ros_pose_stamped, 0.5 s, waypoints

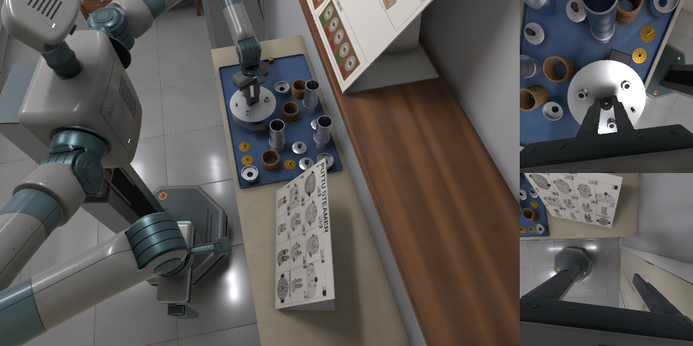R 370 -475 474, 0 0 -100, 0 -100 0, 128. L 474 289 113, 0 0 -100, -81 -59 0, 27. Base. Camera 532 -618 1209, -3 47 -88, 100 -1 -4
right_pose: {position: {x: 0.3705, y: -0.4751, z: 0.4738}, orientation: {x: -1.000, y: 0.000, z: 0.001, w: 0.001}}
right_gripper: {position: 0.1280}
left_pose: {position: {x: 0.4738, y: 0.2893, z: 0.1134}, orientation: {x: 0.892, y: -0.451, z: 0.000, w: 0.002}}
left_gripper: {position: 0.0270}
base: {forward: 0.0000, left: 0.0000, turn_left: 0.000}

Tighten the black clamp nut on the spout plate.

right_pose: {position: {x: 0.3703, y: -0.4751, z: 0.4739}, orientation: {x: -1.000, y: 0.000, z: 0.001, w: 0.001}}
left_pose: {position: {x: 0.4727, y: 0.2892, z: 0.1138}, orientation: {x: 0.892, y: -0.453, z: 0.000, w: 0.002}}
left_gripper: {position: 0.0380}
